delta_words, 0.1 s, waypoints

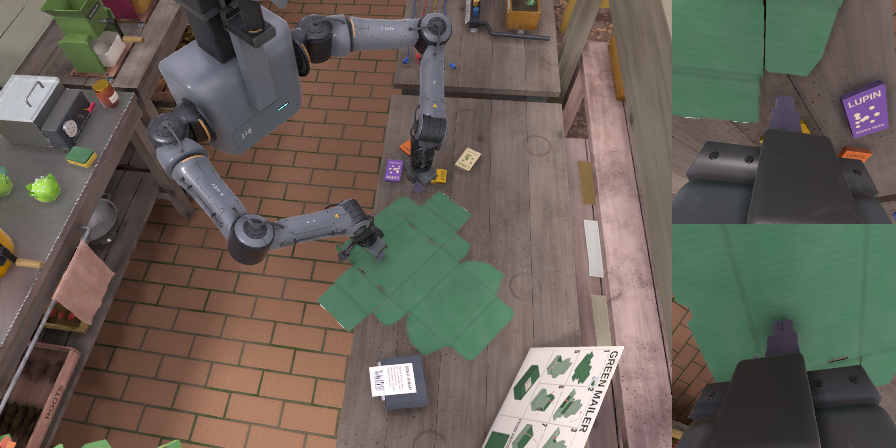R 7 1380 745, 27 96 7, 68 -14 -72, 0. L 152 1364 978, 0 100 0, -63 0 78, 0. Base. Camera 1408, -8 85 53, 100 9 0

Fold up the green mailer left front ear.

R right 1 down 20 tipaway 0 open 5 L left 5 down 23 near 4 cw 3 open 1 B500500500
